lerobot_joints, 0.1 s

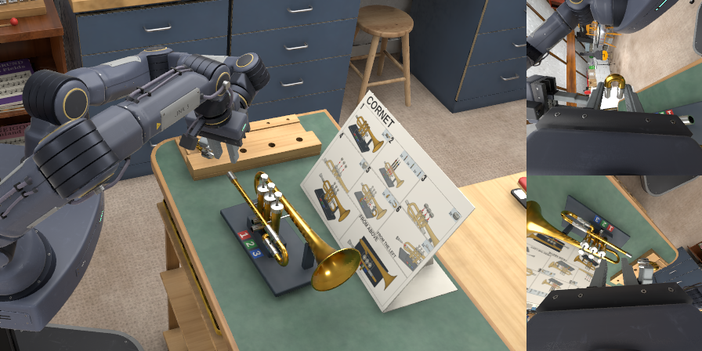R joints -3 38 51 90 -44 67 -7, 451 54 279, 17 26 -95, -94 34 -8, 26. L joints 61 86 100 96 -33 87 -155, 402 137 227, -34 -88 -32, 8 31 -95, 37. Torso joints 575. Base. Camera 541 -982 1130, -1 76 -65, 99 7 7
{"right_j1.pos": -3.1, "right_j2.pos": 38.4, "right_j3.pos": 51.3, "right_j4.pos": 89.7, "right_j5.pos": -43.6, "right_j6.pos": 67.2, "right_j7.pos": -7.1, "right_grip.pos": 23, "left_j1.pos": 60.6, "left_j2.pos": 85.5, "left_j3.pos": 99.7, "left_j4.pos": 95.7, "left_j5.pos": -32.9, "left_j6.pos": 87.0, "left_j7.pos": -155.4, "left_grip.pos": 34, "t1.pos": 575.5, "forward.pos": 0.0, "left.pos": 0.0, "turn_left.pos": 0.0}

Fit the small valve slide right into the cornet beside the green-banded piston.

{"right_j1.pos": -3.2, "right_j2.pos": 39.6, "right_j3.pos": 56.7, "right_j4.pos": 90.0, "right_j5.pos": -45.4, "right_j6.pos": 70.5, "right_j7.pos": -21.2, "right_grip.pos": 28, "left_j1.pos": 60.7, "left_j2.pos": 85.7, "left_j3.pos": 99.8, "left_j4.pos": 95.8, "left_j5.pos": -33.1, "left_j6.pos": 87.1, "left_j7.pos": -155.3, "left_grip.pos": 25, "t1.pos": 575.9, "forward.pos": 0.0, "left.pos": 0.0, "turn_left.pos": 0.0}
